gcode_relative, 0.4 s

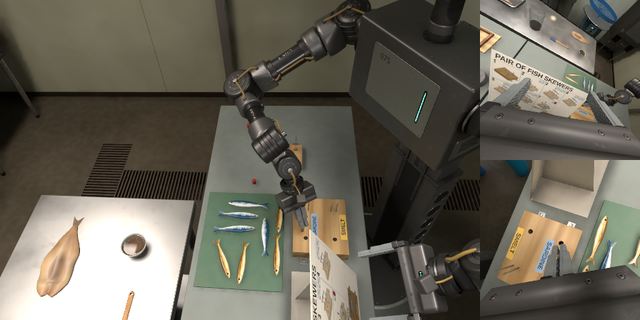R 412 21 100, 0 47 -88, 100 0 0, 2. L 488 348 416, 60 -47 -64, -42 -87 25, 110. Base. Camera 788 520 1164, -24 -59 -77, -88 46 -8

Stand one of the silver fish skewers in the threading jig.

T1 G91 G1 X-0.4 Y16.8 Z-9.1 A0.0 B0.0 C0.0 S0.3
